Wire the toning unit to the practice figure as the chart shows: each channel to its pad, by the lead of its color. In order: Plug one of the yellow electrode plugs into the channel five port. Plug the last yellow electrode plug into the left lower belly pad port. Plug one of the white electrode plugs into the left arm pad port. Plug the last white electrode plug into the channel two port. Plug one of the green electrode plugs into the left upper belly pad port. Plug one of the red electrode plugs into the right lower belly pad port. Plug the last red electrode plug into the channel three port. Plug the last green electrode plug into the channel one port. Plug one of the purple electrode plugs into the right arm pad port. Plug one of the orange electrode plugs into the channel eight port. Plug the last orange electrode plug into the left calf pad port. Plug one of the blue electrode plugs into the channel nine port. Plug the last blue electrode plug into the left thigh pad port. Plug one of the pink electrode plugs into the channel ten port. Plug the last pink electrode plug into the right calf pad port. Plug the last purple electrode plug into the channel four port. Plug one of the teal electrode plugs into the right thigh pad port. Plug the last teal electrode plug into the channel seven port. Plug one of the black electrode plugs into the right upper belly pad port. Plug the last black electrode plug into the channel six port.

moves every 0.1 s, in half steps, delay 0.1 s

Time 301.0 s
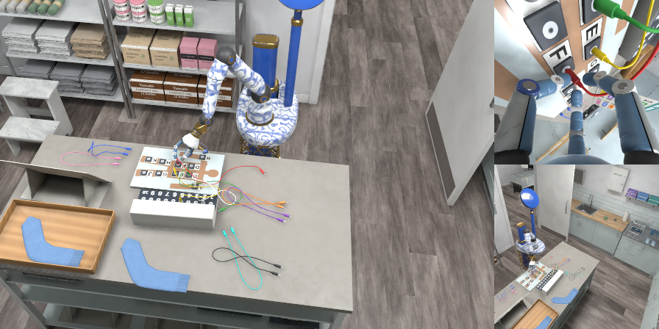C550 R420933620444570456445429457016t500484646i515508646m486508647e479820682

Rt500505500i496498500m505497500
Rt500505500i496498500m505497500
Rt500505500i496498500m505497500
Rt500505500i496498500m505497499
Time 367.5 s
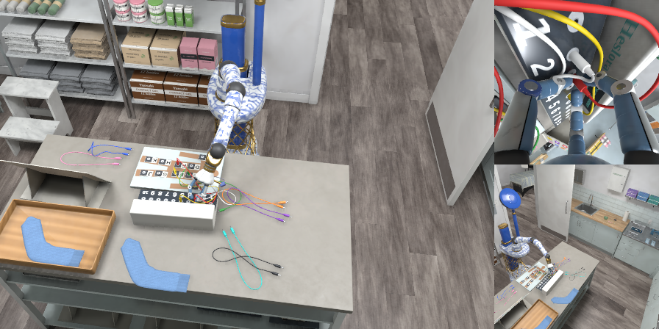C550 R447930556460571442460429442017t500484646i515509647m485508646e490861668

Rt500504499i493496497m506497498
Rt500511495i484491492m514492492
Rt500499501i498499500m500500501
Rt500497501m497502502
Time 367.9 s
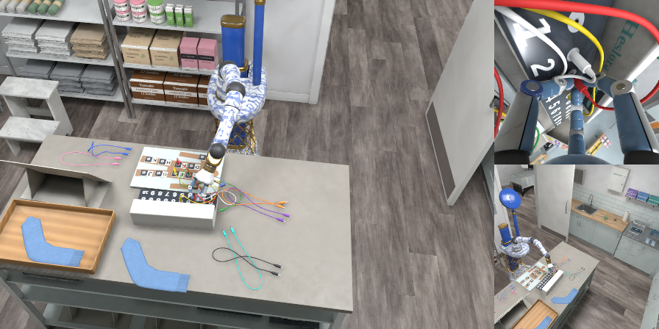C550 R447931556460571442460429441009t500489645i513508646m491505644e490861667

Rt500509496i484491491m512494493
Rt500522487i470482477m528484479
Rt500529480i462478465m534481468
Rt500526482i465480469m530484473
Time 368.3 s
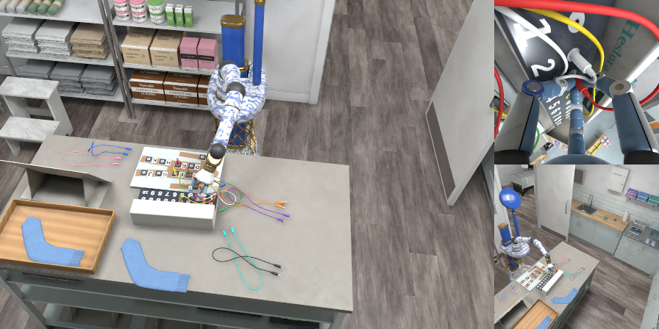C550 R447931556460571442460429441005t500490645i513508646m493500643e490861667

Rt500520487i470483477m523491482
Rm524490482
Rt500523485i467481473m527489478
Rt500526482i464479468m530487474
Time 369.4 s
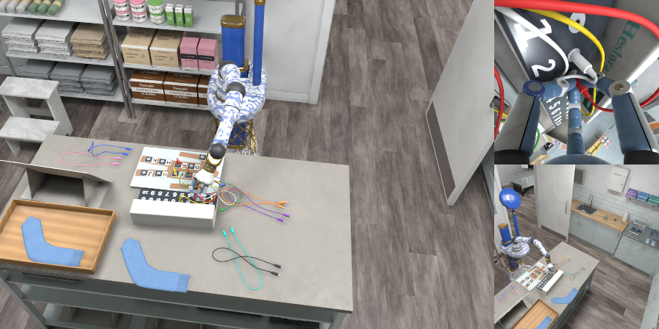C550 R447931556460571442461429441005t500490644i513507646m493500642e490860668

R504502502
R504506502
R504510502
R504514502500500500500
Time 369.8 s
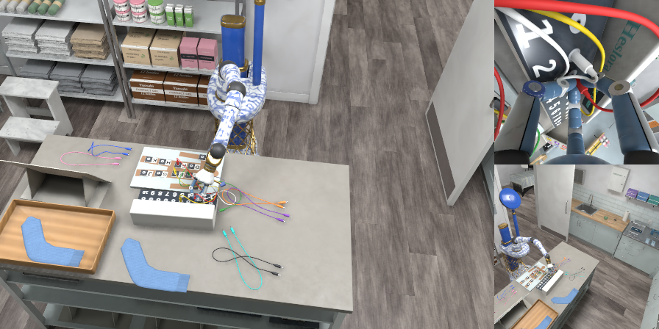C550 R447931557460570441461428442004t500491644i512508646m493500643e491860668

R504516502500500502500
R504518502
hold
hold
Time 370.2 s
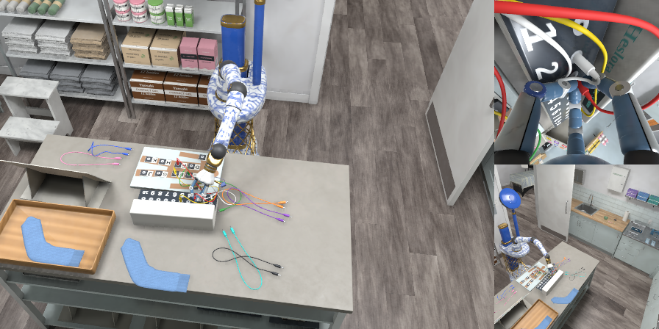C550 R447932557459569440462427443003t500493643i512509646m493501643e492861668

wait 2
R502518502
R502524502
R502526502
R502524502t500521484
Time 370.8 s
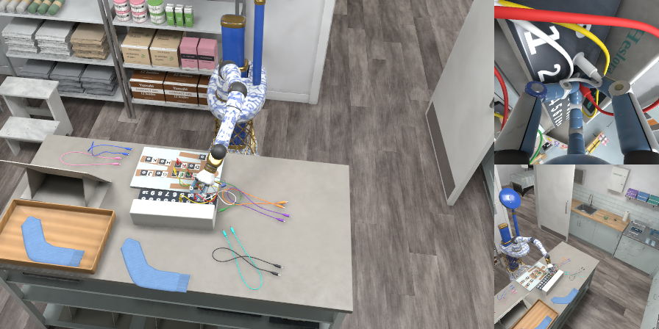C550 R448933557459568440462427443000t500497641i512504645m493504643e493861668

R502524502t500519485i464482468
R500524504504500502500
R500516502
R498512502504500502500
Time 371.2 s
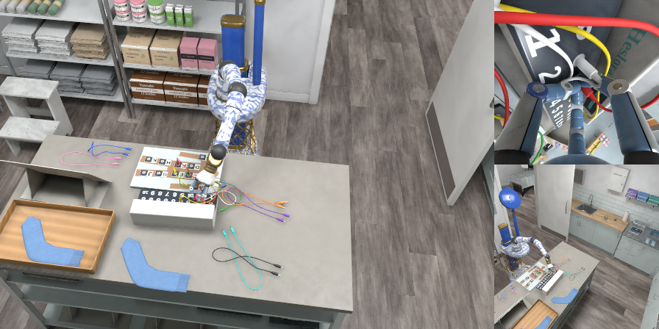C550 R448933557459569440461427443000t500497641i512503645m493504643e492861668

R498512502
R500512502
hold
R500512502502500502500
R500500498500500500500
hold
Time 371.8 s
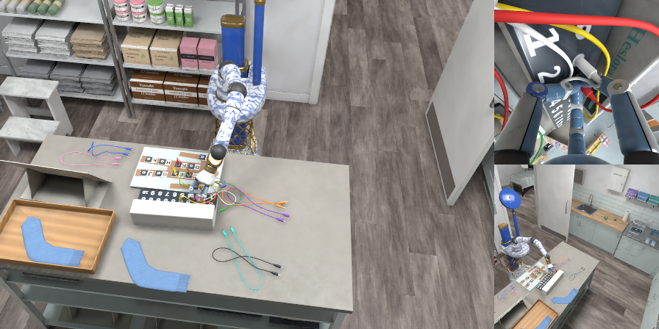C550 R448932556460569440461428443000t500497641i512502644m493504643e492861668

hold
Rt500520485
R500500500500500500500
hold
hold
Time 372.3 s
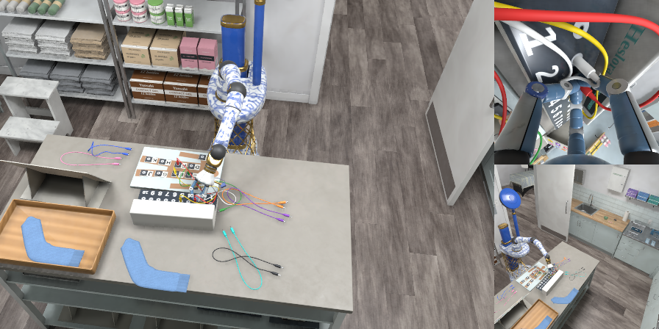C550 R448932556460569440460428443000t500496642i512501644m493503643e491861668

hold
Ri465484468
R500504502t500517488i468486474m529485476
R500510504502500504500t500506497i481493489m516492490
Rt500491504i499503500m498502501
R500508502t500488505i501505502m495504503
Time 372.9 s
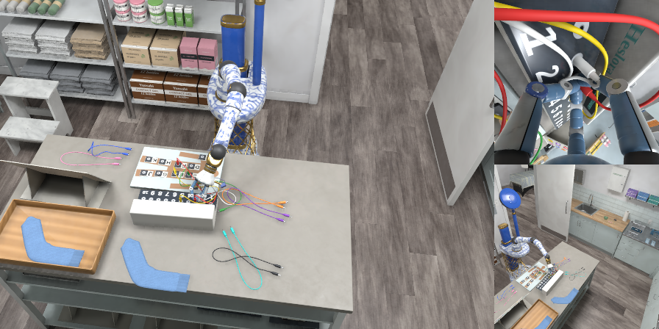C550 R448932557459569440461428443001t500496642i512502645m492504644e492861668

R498500502t500483504i506508502m489507503
R498492502t500481505i507508502m489508503
R498484500t500481504i506508501m494504501
R500476500t500484504i502502500m499501500
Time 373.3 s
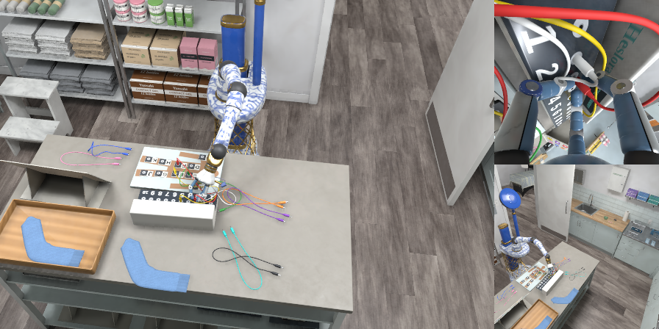C550 R448931557459569441461428443022t500484645i518510647m482511647e492860668

R500468500i499499500
R500460500
R500468500t500505500m501499500
R500486500t500508499
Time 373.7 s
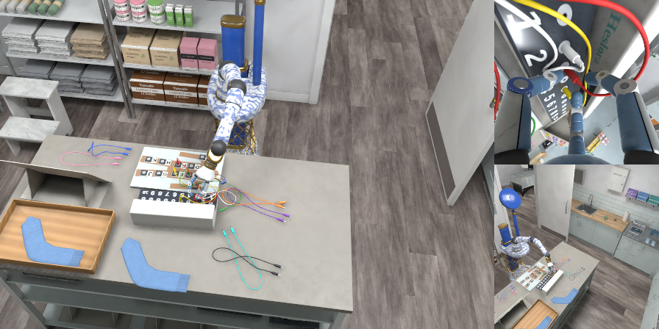C550 R448923557459569441461428442031t500471648i518511647m482511647e492856669

Rt500508499
Rt500505499
Rt500502499
R500500502
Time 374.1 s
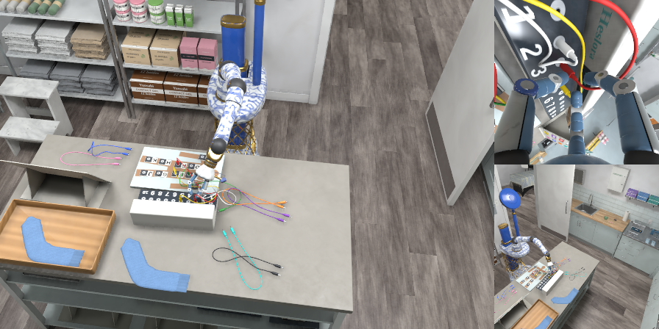C550 R448922557459569441461428442024t500480647i517511647m482510647e492856669

R500500504 B501500500
R501498506 B503500500
R501500508 B504500500
R501500510 B505500500
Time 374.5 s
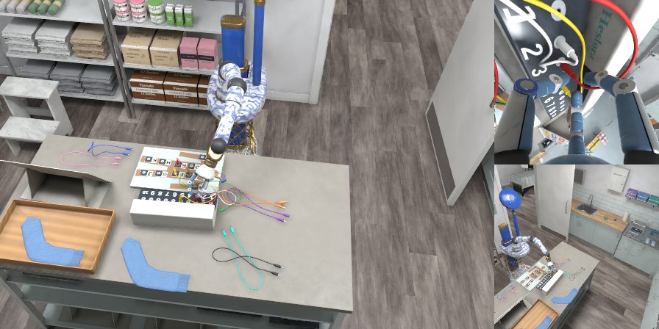C550 R448922557459569441462428442024t500480647i517511647m483510647e492855669

R499500514 B507500500
R501500516 B508500500
R502500518 B509500500
R502498522 B510500500
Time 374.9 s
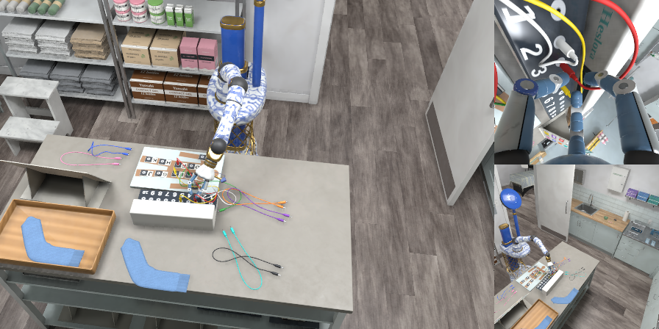C550 R448922557459569441462428443024t500480647i517511647m483510647e494852668

R502500522 B511500500
R502500524 B512500500
R502500526 B513500500
R502498528 B514500500
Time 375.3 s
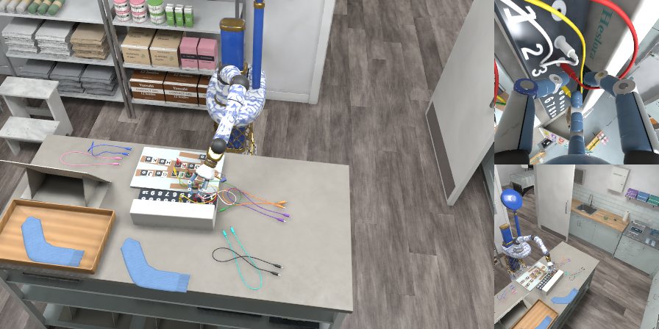C550 R448922557459569441462428443024t500480647i517511647m483510647e496847665

R503500530 B514500500
R503500530 B515500500
R503500532 B516499500
R503500532 B516499500
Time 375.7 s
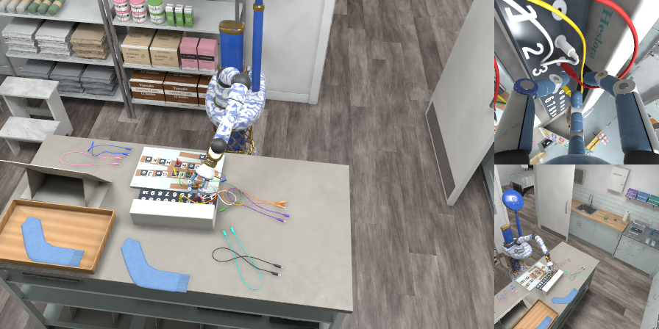C550 R448923557459569440462428443024t500480647i517511647m483510647e497843663

R501498534 B516500500
R505498532 B516500501
R505500532 B516500501
R501498532 B516500500
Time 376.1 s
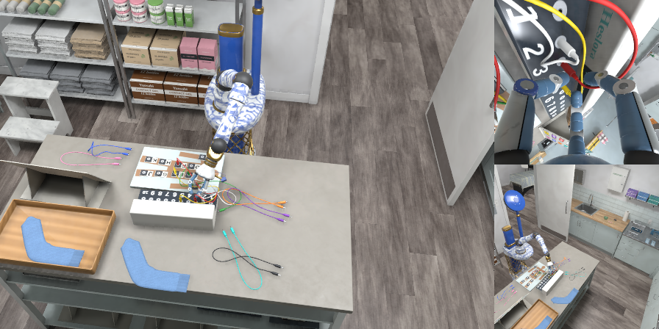C550 R448922557459569440462428442024t500480647i517510647m483510647e500838660

R501500534 B517500500
R503500532 B516500500
R503500530 B515500500
R503498532500500502500 B515500500
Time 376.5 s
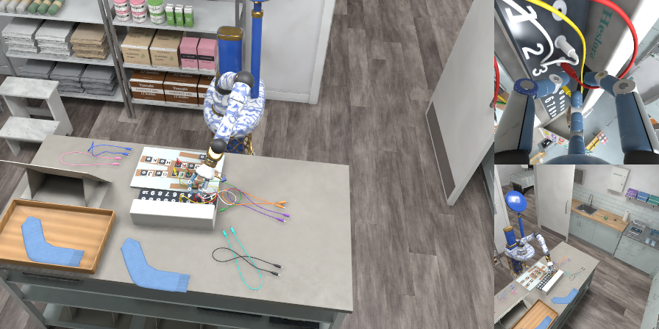C550 R448922558459569440462428442024t500480647i517510647m483510647e501835657

R503500530 B515500500
R502500526 B514500500
R502498526 B513500500
R502498526 B512500500
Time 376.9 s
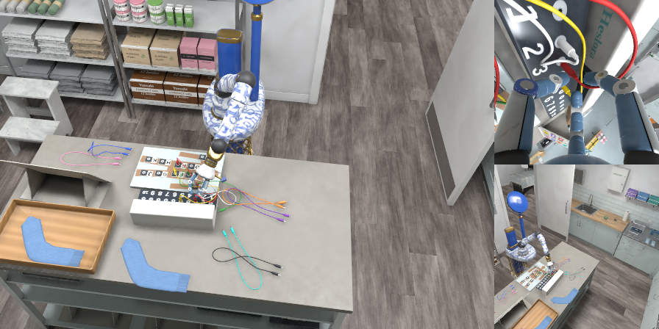C550 R448922558459569440462428442024t500480647i517510647m483510647e503832654

R502500522 B512500500
R502500520 B511500500
R502500518 B509500500
R502498518 B508500500
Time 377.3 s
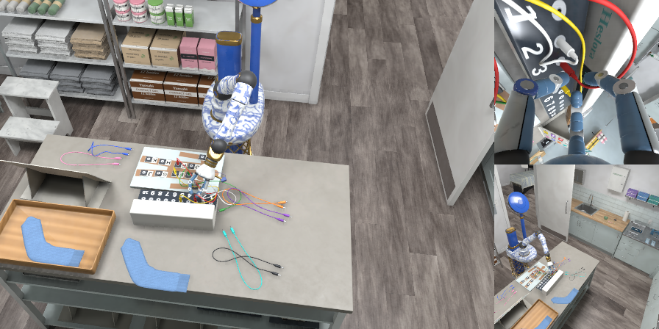C550 R448923557459569440462428442024t500480647i517510647m483510647e504831652

R501498514 B507500500
R501500510 B506499500
R501500510 B504499500
R499500508 B503500500
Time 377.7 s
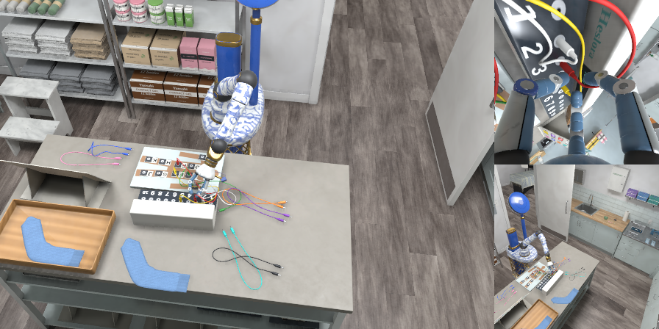C550 R448923557459569441462428442024t500480647i517510647m483510647e504830651

hold
hold
hold
hold
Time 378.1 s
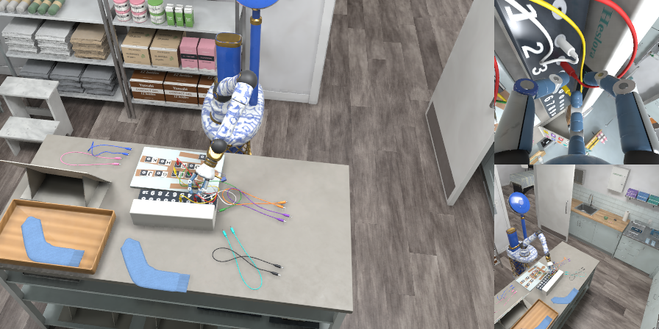C550 R448922558459569441462428442024t500480647i517510647m483510647e504829651

hold
R500494498520494494500t500499500i501500500m499501500
R499486494537486489500
R495480492541482487500
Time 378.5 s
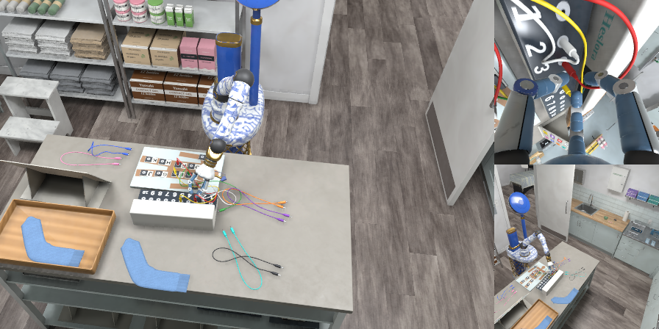C550 R448922557464578449463438431026t500479647i518510647m482511647e494826651

R497478492541482485500
R499480492541480483500
R497484492541478481500
R497486492540478479500
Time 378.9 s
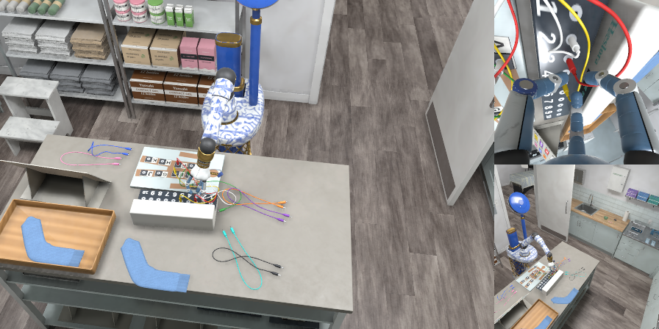C550 R448918556479594472469466411026t500479647i518510647m482511647e477826646

R497486490538478479500
R495492486536478477500
R495498484534480477500
R495500490521488484500
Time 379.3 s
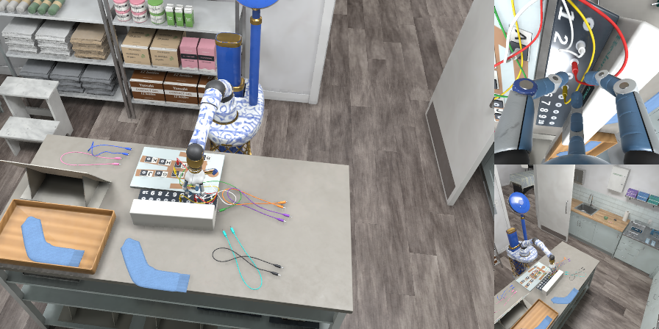C550 R447916554497600497480497402026t500479647i518510647m482511647e466839634

hold
hold
R500500500500498500500
hold
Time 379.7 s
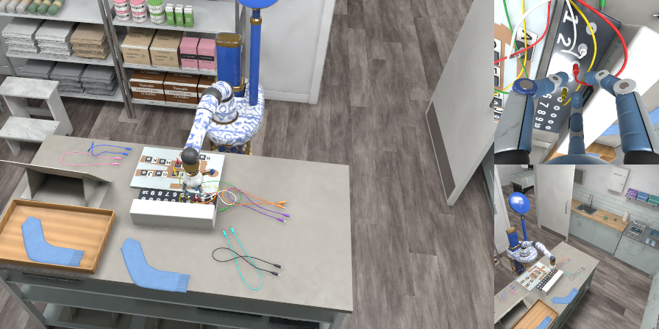C550 R447916554500600500483500402026t500479647i518510647m482511647e464841632

hold
R498508504t500501500i498499500m501499500
R497516506t500506498i492496497m507496497
R496520504500502500500t500503500i497499500m502498500
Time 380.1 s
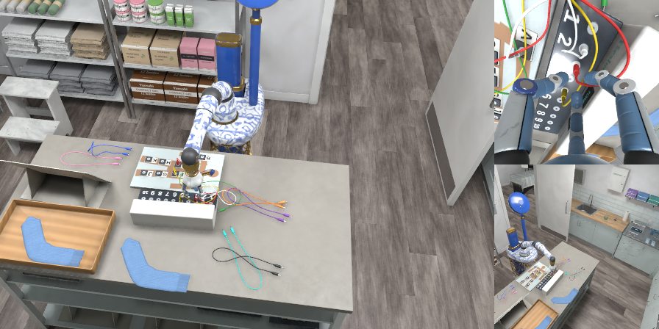C550 R447918555500600500483500401022t500481646i516509647m483510646e464841633

R498524502t500506497i492495496m508495496
R500524500t500513494i484490490m516491491
R500518500t500499500i500499500m500500501
R500514500t500502500i496498499m503498499
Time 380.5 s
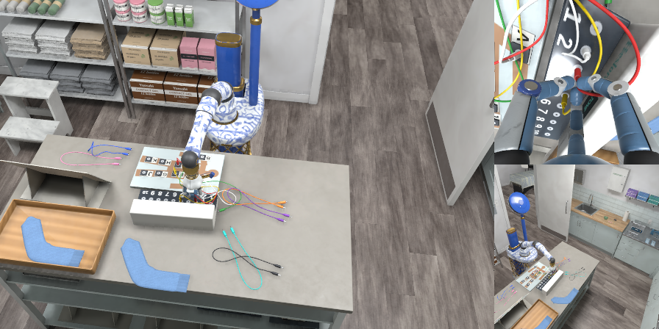C550 R446923555500600500482500402002t500490643i508503642m492503642e464842632

R500512500t500494504i507506505m493506505
R500506500t500502500i497499499m503499499
Rt500497502i506504503m496503503
hold
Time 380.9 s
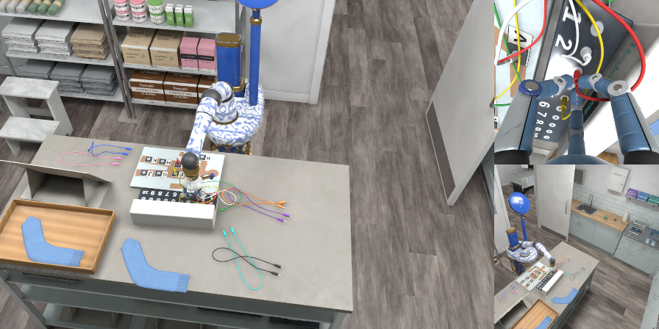C550 R446924555500600500482500402008t500487645i509505644m490506645e464842632

Rt500500501i501501502m499501502
Rt500504501i497499501m503498501
Rt500505500i496498500m504497500
Rt500505500i496497500m505497500
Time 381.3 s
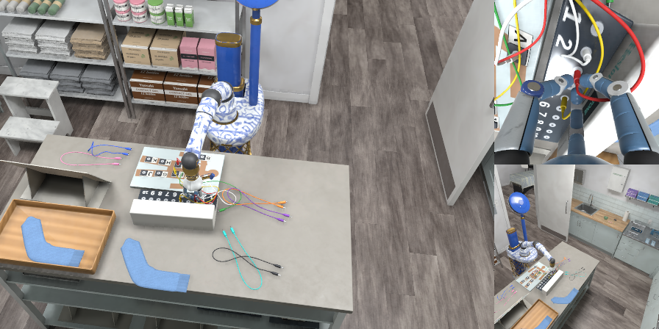C550 R446924555500600500482500402007t500488647i510506647m490506647e464842632

Rt500505500i495497500m505497500
Rt500505500m505497500
Rt500502499i497499498m503498498
Rt500515492i481489488m519489487
